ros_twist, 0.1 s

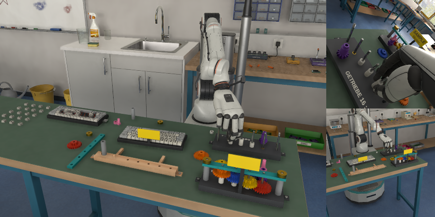R 477 177 908, 4 1 -100, 86 51 4, 6, tips 21 52 176, 33 80 177, 9 80 178, -14 61 79, -31 59 72. Base. Camera 1560 249 1513, -86 -30 -41, -32 95 0

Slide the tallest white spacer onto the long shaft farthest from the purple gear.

twist: {linear: {x: 0.000, y: 0.000, z: 0.000}, angular: {x: 0.00, y: 0.00, z: 0.00}}
gripper: {position: 0.007}
thumb: {thumb_x: 0.001, thumb_y: -0.057, thumb_z: 0.016}
index: {index_x: 0.005, index_y: 0.035, index_z: 0.011}
middle: {middle_x: 0.001, middle_y: 0.036, middle_z: 0.013}
ring: {ring_x: 0.000, ring_y: 0.000, ring_z: 0.000}
little: {little_x: 0.000, little_y: 0.000, little_z: 0.000}
cmd_vel: {linear: {x: 0.000, y: 0.000}, angular: {z: 0.00}}
